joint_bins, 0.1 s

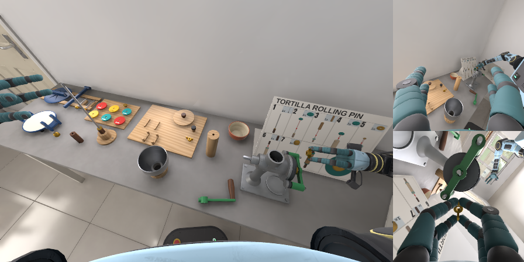R joints 11 93 -61 75 11 89 10, 345 -427 989, 33 93 -14, -49 30 82, 0, tips 19 -7 131, 19 8 131, -19 6 130, -19 -9 130. L joints 3 50 37 100 -47 91 -127, 412 346 1231, 34 -94 -7, -90 -34 26, 112, tips 19 66 131, 19 -66 131, -19 -66 131, -19 66 131. Torso joints 749. Base. Camera 126 -6 1441, 61 -4 -79, -7 -100 0

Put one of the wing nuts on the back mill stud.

129 117 128 113 127 137 141 0 128 128 128 128 128 128 128 128 128 128 128 128 128 128 128 128 128 128 128 255 128 128 128 128 128 128 128 128 128 128 128 128 128 128 128 128
